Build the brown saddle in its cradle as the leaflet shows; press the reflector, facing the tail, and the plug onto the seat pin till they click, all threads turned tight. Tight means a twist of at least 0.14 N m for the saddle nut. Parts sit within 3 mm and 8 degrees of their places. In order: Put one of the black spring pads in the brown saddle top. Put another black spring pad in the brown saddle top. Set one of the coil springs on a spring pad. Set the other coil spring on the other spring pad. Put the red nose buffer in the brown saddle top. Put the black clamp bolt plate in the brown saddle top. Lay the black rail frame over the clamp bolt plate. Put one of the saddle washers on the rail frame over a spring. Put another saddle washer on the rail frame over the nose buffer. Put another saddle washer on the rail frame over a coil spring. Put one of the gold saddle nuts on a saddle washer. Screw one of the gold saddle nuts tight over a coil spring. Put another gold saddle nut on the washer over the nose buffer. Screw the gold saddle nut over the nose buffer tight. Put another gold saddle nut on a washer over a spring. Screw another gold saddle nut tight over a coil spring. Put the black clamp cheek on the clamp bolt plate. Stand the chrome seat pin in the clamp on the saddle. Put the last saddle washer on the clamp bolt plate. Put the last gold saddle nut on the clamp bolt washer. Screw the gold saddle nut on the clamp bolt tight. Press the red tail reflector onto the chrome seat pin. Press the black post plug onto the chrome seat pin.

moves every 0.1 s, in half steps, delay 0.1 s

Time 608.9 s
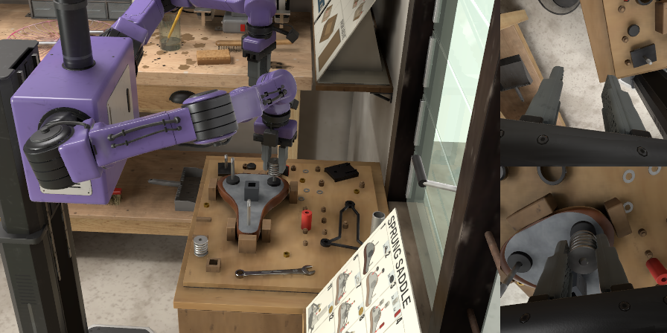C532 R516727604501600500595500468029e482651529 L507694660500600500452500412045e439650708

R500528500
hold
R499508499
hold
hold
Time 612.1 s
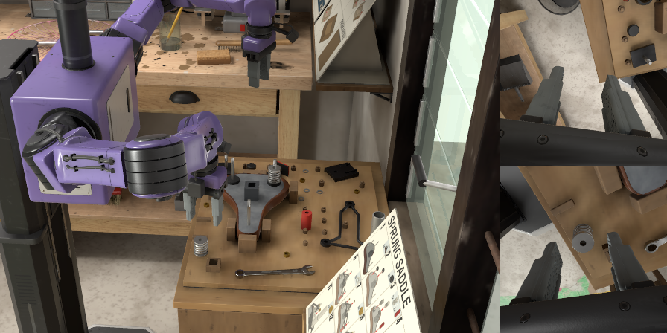C532 R475727550501600501595500468052e465643473 L507694660500600500452500412045e439650708

hold
hold
hold
hold
R500518497500500500494
R500538494501500501492
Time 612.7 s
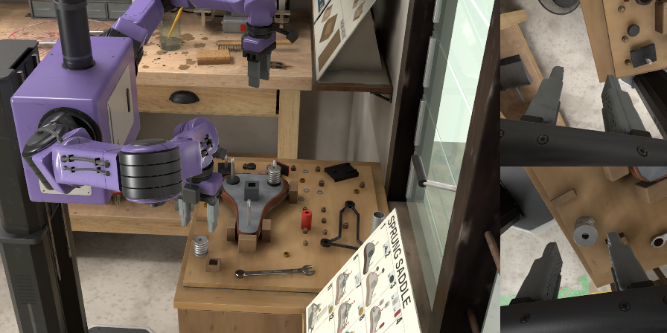C532 R474729548500600500595500468052e463644470 L507694660500600500452500412045e439650708

R500556494
R500562494
R499556496
R499548499
R499538499
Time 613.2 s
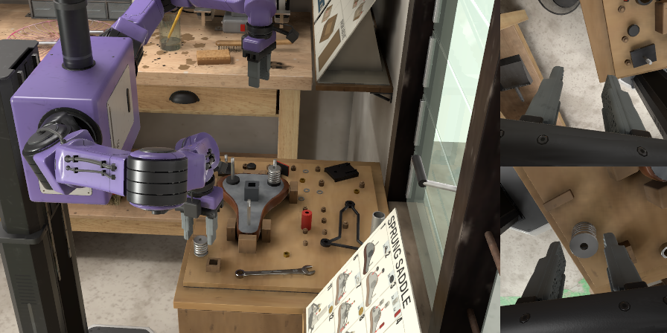C532 R474738547499600501595501468044e465648471 L507694660500600500452500412045e439650708

R500530500
R500520500
hold
hold
R500500500500500500481
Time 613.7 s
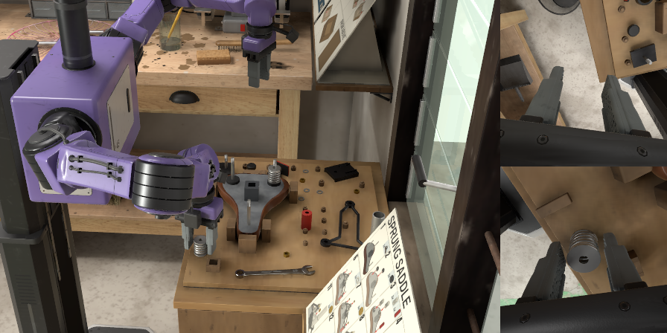C532 R474744547499600501595501468044e467651472 L507694660500600500452500412045e439650708

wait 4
R500500500500500500494
hold
hold
R501476504
R504454516
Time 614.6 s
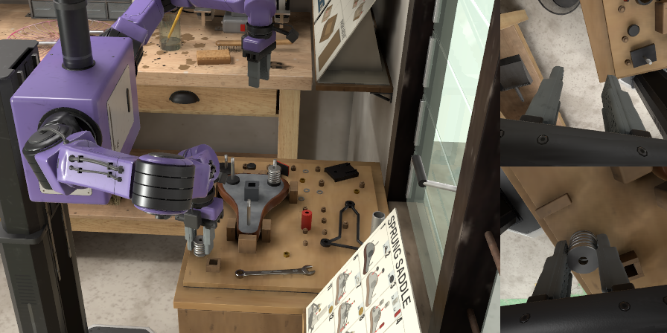C532 R474744547499600501595501468030e467651472 L507694660500600500452500412045e439650708

R513436546
R521434577
R527434604
R533436618
R532436624
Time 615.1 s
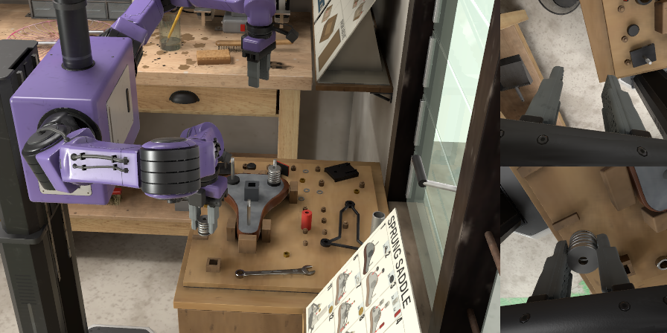C532 R477733556500600500595500468030e471646479 L506694660500600500452500412045e439650708

R532436627
R532436627
R532436627
R532436627
R532436624
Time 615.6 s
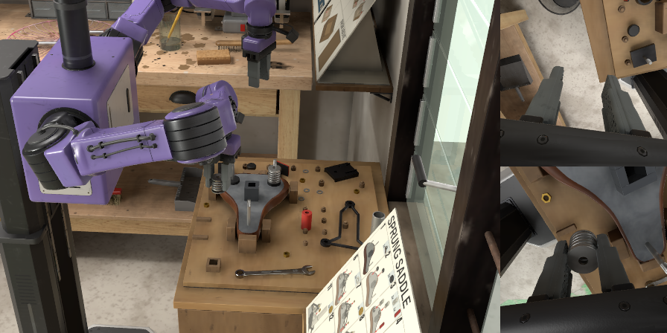C532 R483721580499600500595501468030e479642500 L507694660500600500452500412045e439650708

R529444608
R523454588
R514470556
R508484528
hold
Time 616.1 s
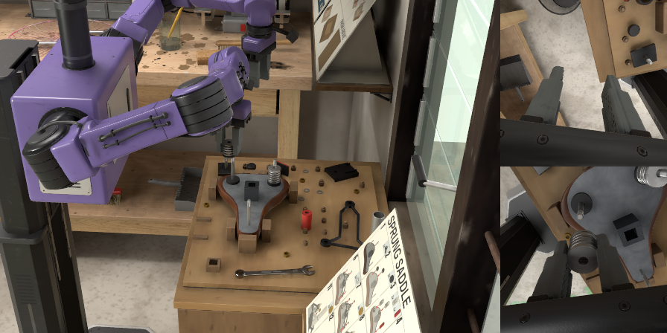C532 R489711601499600500595501468030e480639518 L507694660500600500452500412045e439650708

R501498501
hold
hold
R505514511
R508528520
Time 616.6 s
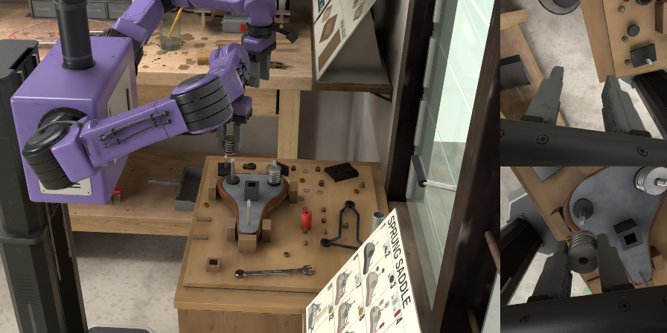C532 R489710602499600501595501468030e480639520 L507694660500600500452500412045e439650708

R509536521501500499500
R507536516
R503534509
R500536503
R500544500
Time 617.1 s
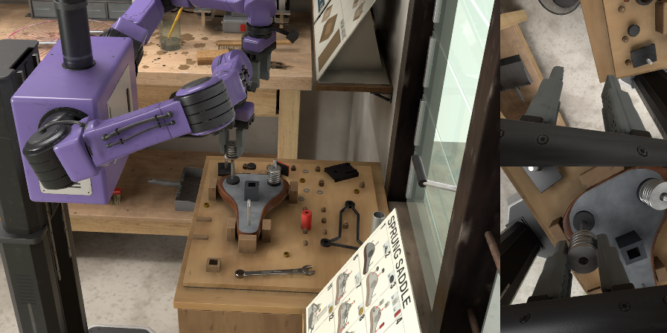C532 R490716605500600501595501468030e481643523 L507694660500600500452500412045e439650708

R500552500
R500550500
R500542500
R499526499
hold
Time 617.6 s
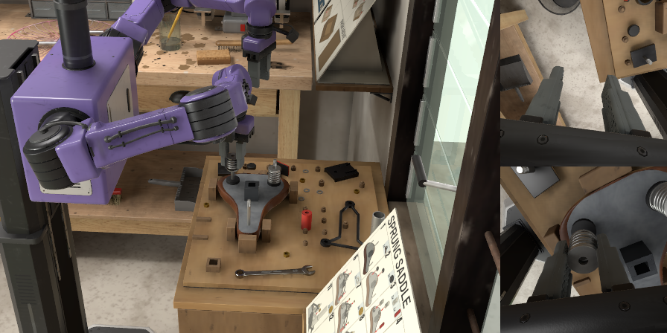C532 R490725605500600501595501468030e482647524 L507694660500600500452500412045e439650708

hold
hold
hold
R500516500
R500528500
R500534500
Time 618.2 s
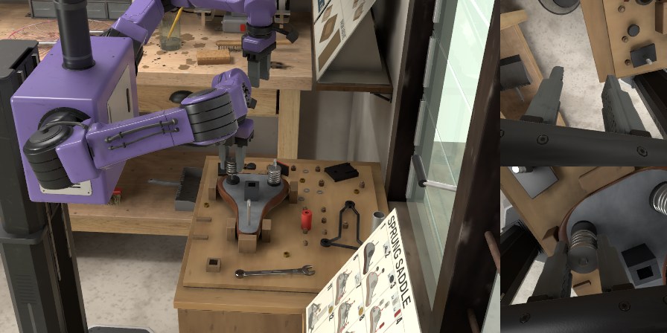C532 R490727605500600501595500468030e482648524 L507694660500600500452500412045e439650708

R500528500
R500518500
hold
hold
hold
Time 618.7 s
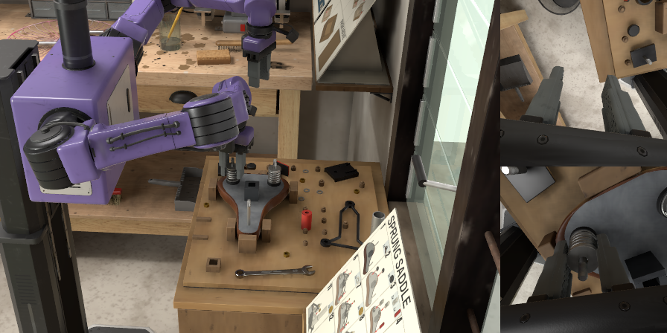C532 R490732605500600501595500468030e483651525 L507694660500600500452500412045e439650708

hold
R500500500
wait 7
R500500500500500500512
hold
hold
hold
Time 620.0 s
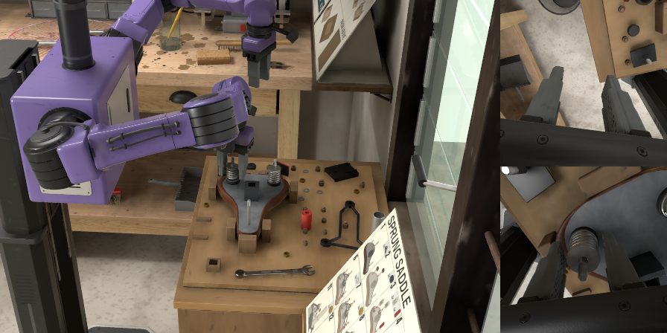C532 R490732605500600501595500468042e483651525 L507694660500600500452500412045e439650708

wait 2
R500476500
R499452499
R499424499
R503412494
R523418481
R549436462
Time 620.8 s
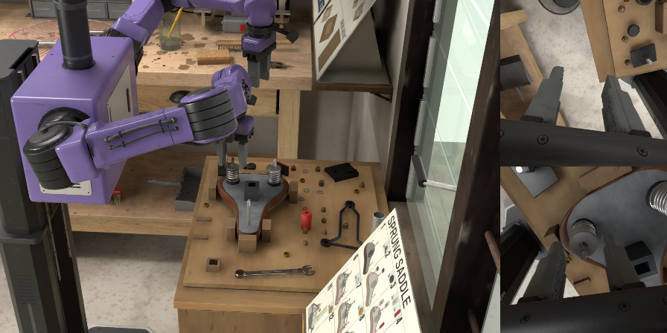C532 R490723605500600501595500468042e482646524 L507694660500600500452500412045e439650708

R575470442
R594500427
R602522419499500501500
R608532416499500501503
R608534416
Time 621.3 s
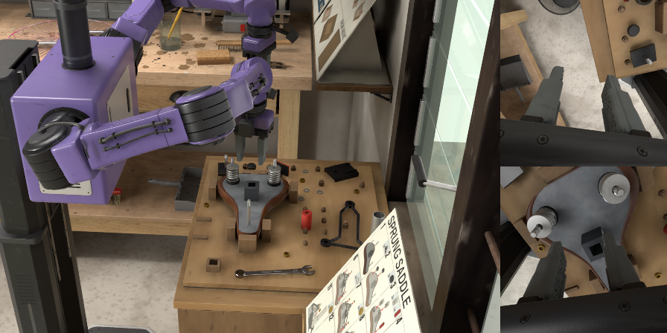C532 R504717595500600501595501468042e481644515 L507694660500600500452500412045e439650708

R608536416
R607536415499500499500
R604536418
R592530426
R574524441499500499500
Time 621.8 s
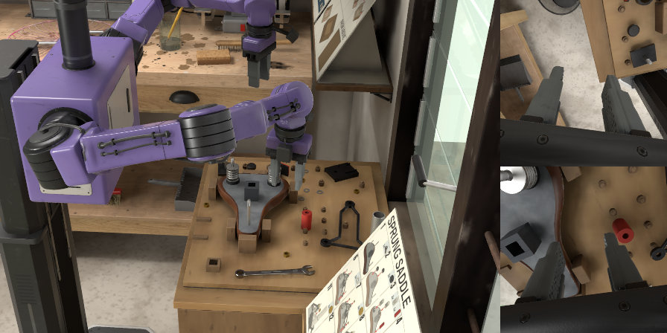C532 R525723579499600501595501468045e482649509 L507694660500600500452500412045e439650708

R549516462
hold
hold
hold
hold
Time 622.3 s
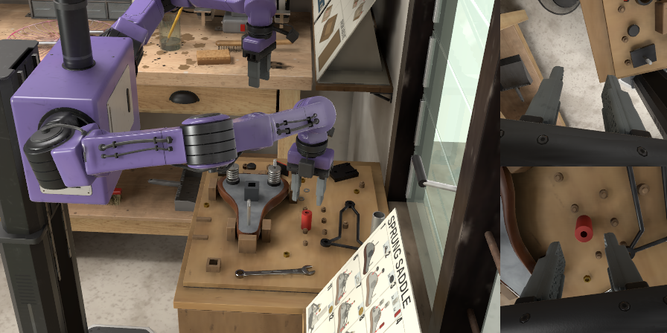C532 R534727571499600500595501468045e483652508 L507694660500600500452500412045e439650708

R500518500500500500493
R500538500500500500491
R497556500
R499562499
R500558500
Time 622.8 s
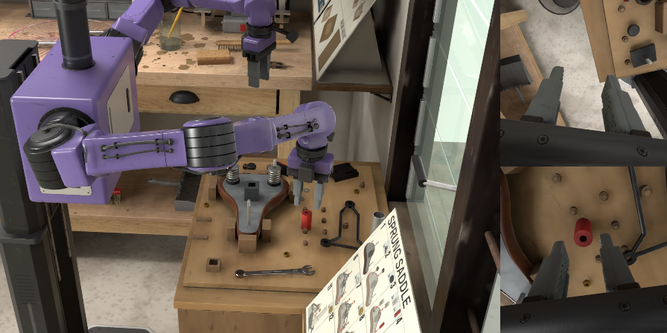C532 R535731571499600500595501468036e483654508 L507694660500600500452500412045e439650708

R500548500
R500538500
R500530500
R500520500
R500510500
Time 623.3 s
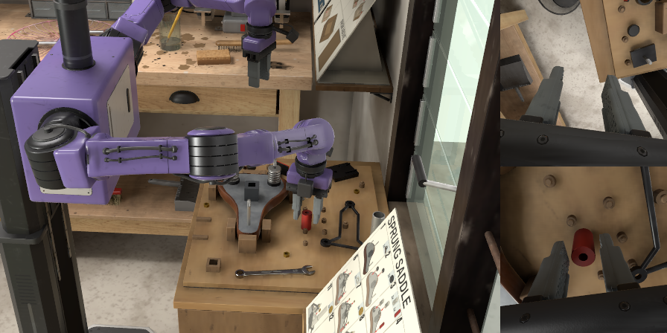C532 R534740571499600500595501468036e484659509 L507694660500600500452500412045e439650708

hold
R499500499499500499481
R499500499
hold
R500500500
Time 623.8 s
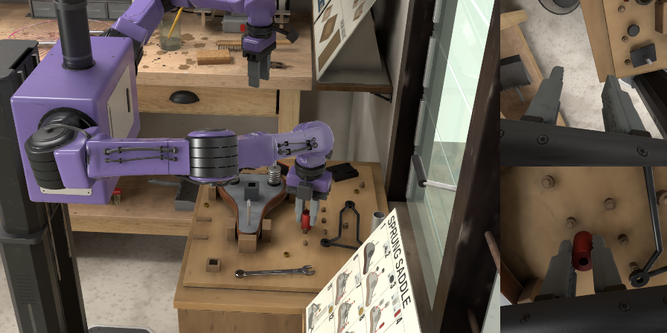C532 R534742571500600500595500468022e484660509 L507694660500600500452500412045e439650708

hold
R500500500500500500495
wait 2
R500478500
R497454500
R485424495
R468408489
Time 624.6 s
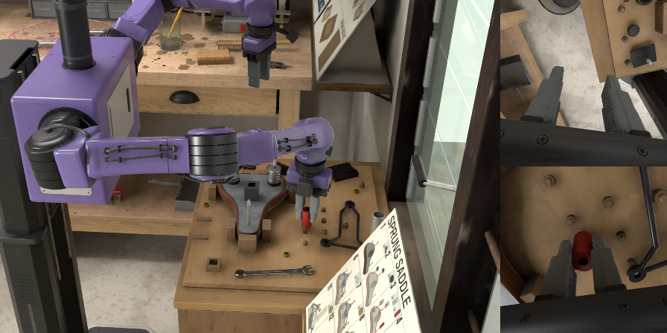C532 R534738571500600500595500468022e484658509 L507694660500600500452500412045e439650708

R441402482
R417404474
R400408468
R390412466
R389414465
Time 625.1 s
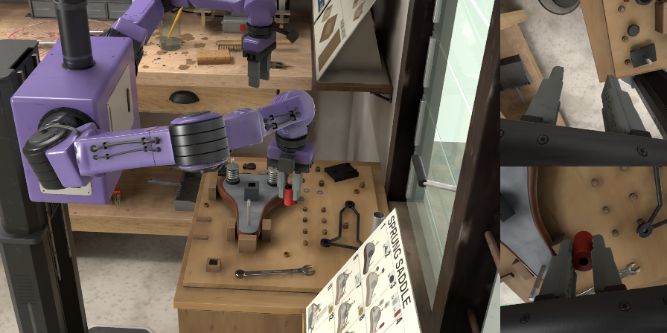C532 R522720567501600500595499468022e480646499 L507694660500600500452500412045e439650708

R389418465
R402426469
R420440474
R448462483
R472480491
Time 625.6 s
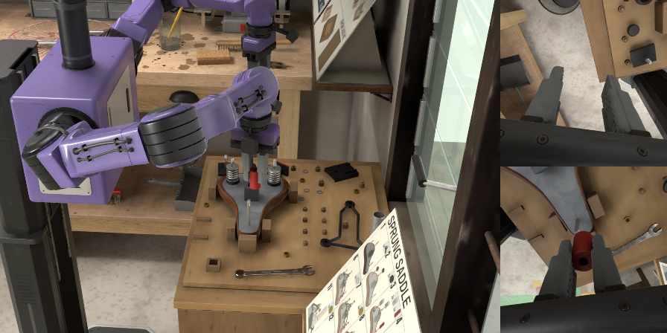C532 R503705561501600500595499468022e471636486 L506694660500600500452500412045e439650708

hold
hold
hold
hold
R500518500
R501536501
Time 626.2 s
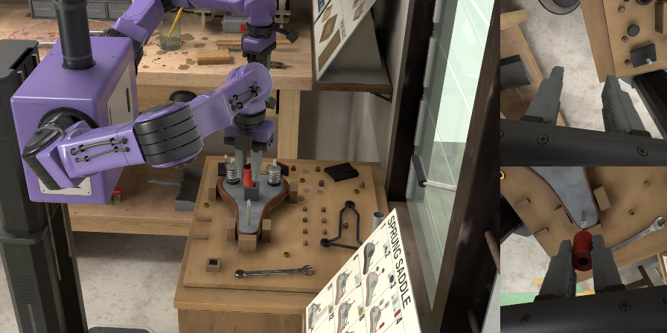C532 R500704560500600499595500468022e469635484 L507694660500600500452500412045e439650708

R501550501
R501550501
R500542500
R499536501
R499536501
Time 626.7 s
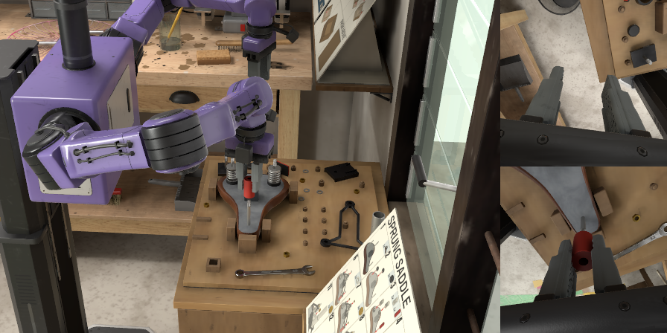C532 R501712560500600499595500468022e471638484 L507694660500600500452500412045e439650708

R500540500
R500552500
R500562500
R499570499
R499570499
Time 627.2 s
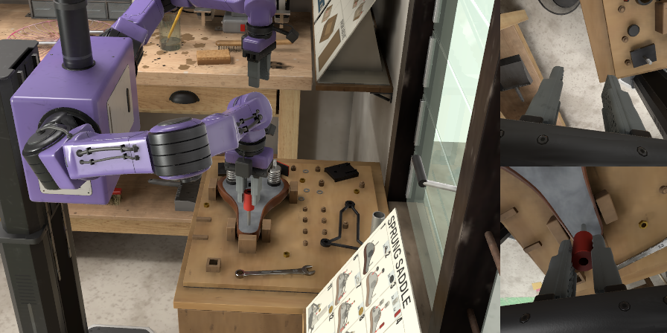C532 R501722561500600499595500468022e473642485 L507694660500600500452500412045e439650708

R500558500
R500542500
R500524500
hold
hold
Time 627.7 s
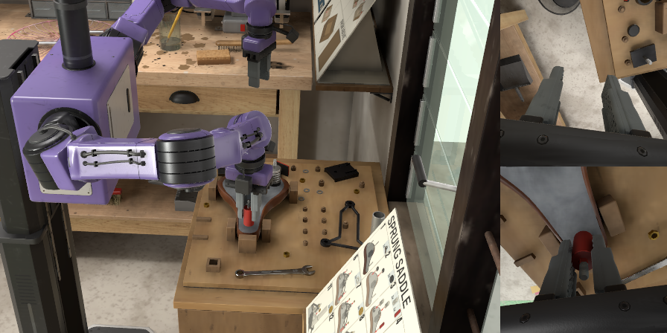C532 R501731560500600499595500468022e475647486 L507694660500600500452500412045e439650708

hold
hold
R500500500500500500512
hold
hold
hold
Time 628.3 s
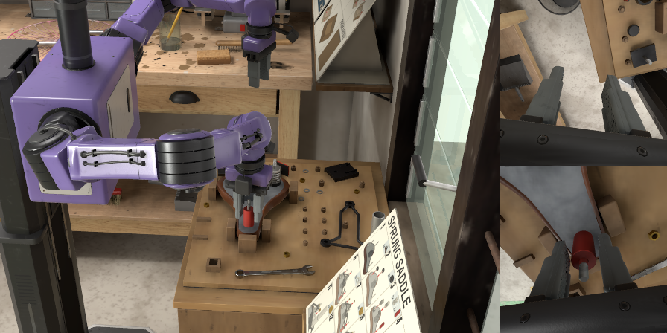C532 R501732560500600499595500468034e475648486 L507694660500600500452500412045e439650708

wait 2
R500472500 L492514488500510500500
R500444500 L484528477500522500505
R500410500 L473546463500536500500
R499394493500502500500 L467556454500544500503
R495398460500514500500 L464564448500550500500
R493412421500526500500 L463566447500552500503
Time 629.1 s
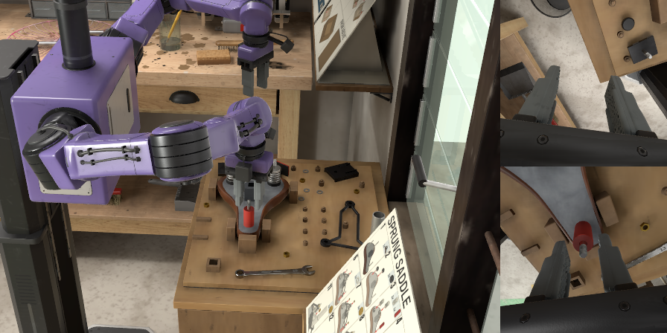C532 R501721560500600500595499468034e473642485 L503700656500600501439500421052e439651709

R490434385500538500500 L463566444499554499500
R488448362500546500500 L462566443499552499503
R486458353500550500500 L462566443497552500500
R488462351499550501500 L462566445499552501503
R488466351500550503500 L462566445499552501500
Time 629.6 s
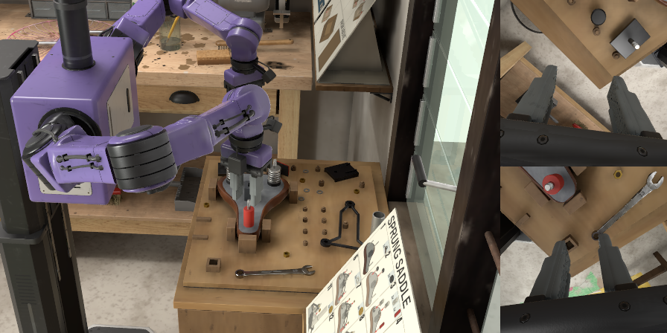C532 R499707540501600500585499447034e458638468 L496713645500600501415501447058e442652708

R488466351500550503500 L462566445499552501503
R488468348499552501500 L462566445497552500500
R487466347499552501500 L463564447499552499500
R487466350499552501500 L467558454499546499500
R488468354499550501500 L473548463500538500500
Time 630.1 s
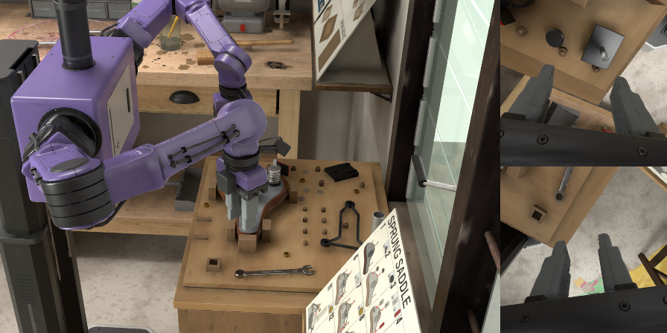C532 R497700511501600500562500422034e437644452 L489726634500600500402500479064e449649705

R489472370499544501500 L482530476499524501500
R491478392499536501500 L490516487499514501503
R493486429499524501500
L499502499
R499498484
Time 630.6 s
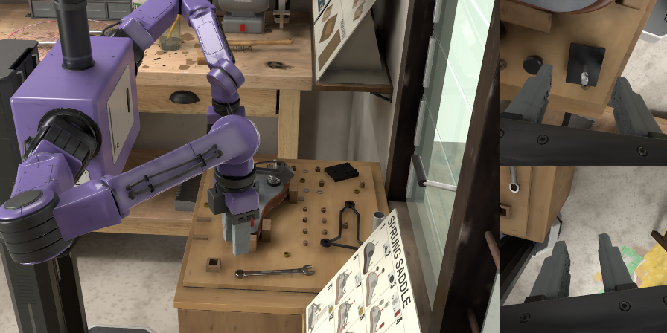C532 R495694487501600501538501408034e423653446 L486732629500600500400500497067e454648701

hold
hold
hold
hold
hold
L500520500501498499489
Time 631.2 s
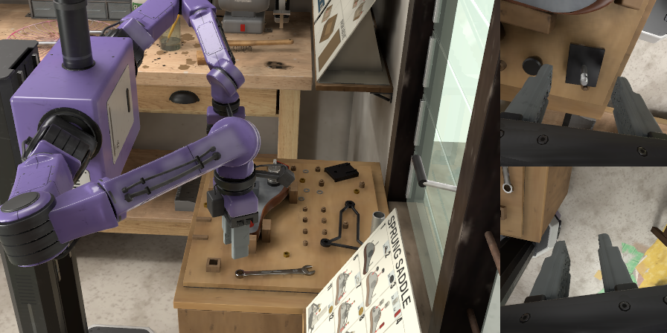C532 R495694485500600500536500407034e422653446 L486732629500600500400500497067e454648701

L497540500
L497554500
L500554500499498499500
L500546500
L500536500
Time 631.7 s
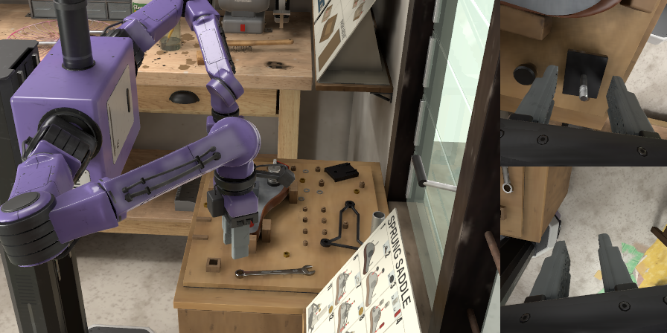C532 R495694485500600500536500407034e422653446 L486740629500600500400500496056e457649700

L499522501
L500512500
hold
L500502500500500500479
hold
